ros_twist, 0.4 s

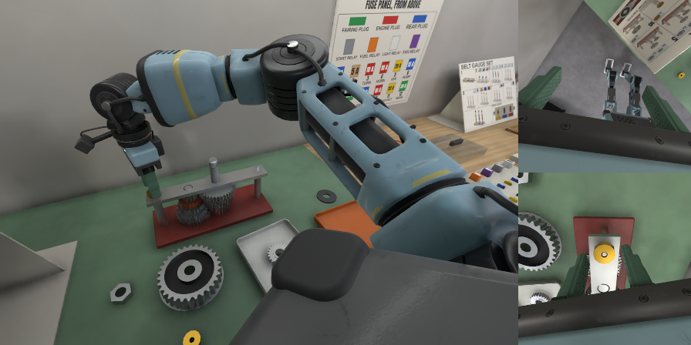R 609 -272 142, 1 -1 -100, 96 -27 1, 45. L 426 261 398, 0 0 -100, 0 -100 0, 110. Base. Head -54 36. Camera 155 -71 493, 48 -65 -58, -81 -59 0

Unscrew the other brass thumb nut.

right_twist: {linear: {x: 0.001, y: 0.000, z: -0.019}, angular: {x: 0.00, y: 0.00, z: 0.02}}
right_gripper: {position: 0.000}
left_twist: {linear: {x: 0.000, y: 0.000, z: 0.000}, angular: {x: 0.00, y: 0.00, z: 0.00}}
left_gripper: {position: 0.110}
cmd_vel: {linear: {x: 0.000, y: 0.000}, angular: {z: 0.000}}
head: {pan: 0.00, tilt: 0.00}
